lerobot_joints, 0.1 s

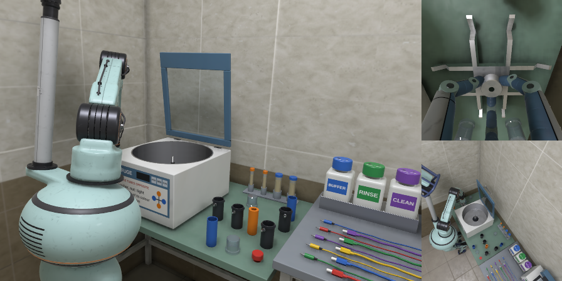R joints -46 51 95 -13 28 -3, 337 388 748, 1 0 -100, 50 86 1, 30, tips 0 -23 146, 20 11 146, -20 11 146. Torso joints 267. Base. Camera -602 -764 1296, 82 52 -24, 54 -84 4
{"j1.pos": -45.9, "j2.pos": 50.9, "j3.pos": 95.1, "j4.pos": -12.8, "j5.pos": 28.4, "j6.pos": -3.0, "grip.pos": 21, "thumb_x.pos": 0.0, "thumb_y.pos": -23.5, "thumb_z.pos": 145.7, "index_x.pos": 20.1, "index_y.pos": 11.1, "index_z.pos": 146.0, "middle_x.pos": -20.4, "middle_y.pos": 11.2, "middle_z.pos": 145.8, "t1.pos": 267.1, "forward.pos": 0.0, "left.pos": 0.0, "turn_left.pos": 0.0}

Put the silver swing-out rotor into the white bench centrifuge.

{"j1.pos": -45.9, "j2.pos": 50.2, "j3.pos": 95.4, "j4.pos": -12.6, "j5.pos": 28.7, "j6.pos": -3.1, "grip.pos": 11, "thumb_x.pos": 0.0, "thumb_y.pos": -5.5, "thumb_z.pos": 137.7, "index_x.pos": -3.9, "index_y.pos": -1.6, "index_z.pos": 133.0, "middle_x.pos": 3.3, "middle_y.pos": -1.6, "middle_z.pos": 132.9, "t1.pos": 267.2, "forward.pos": 0.0, "left.pos": 0.0, "turn_left.pos": 0.0}
